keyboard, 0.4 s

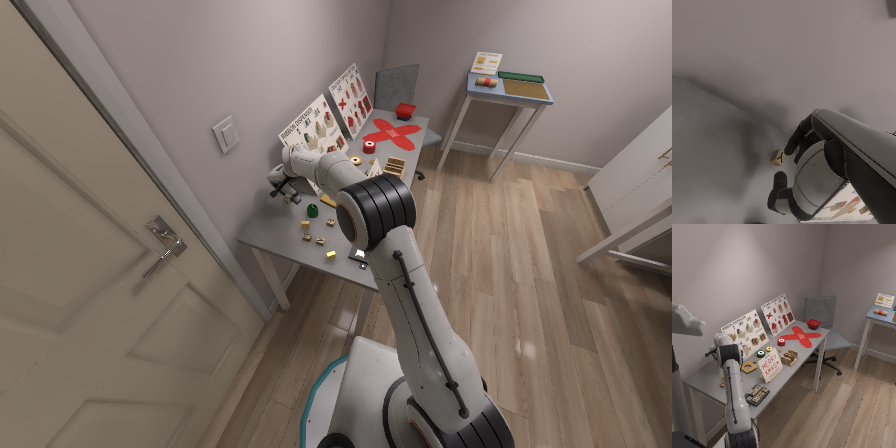R -193 665 689, 14 98 14, -75 2 66, 19, tips 24 39 155, 24 95 156, 9 62 105, -14 57 94, -31 55 84. Base. Camera 721, 0 77 64, 100 0 0

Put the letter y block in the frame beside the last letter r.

> a20 f31 w28
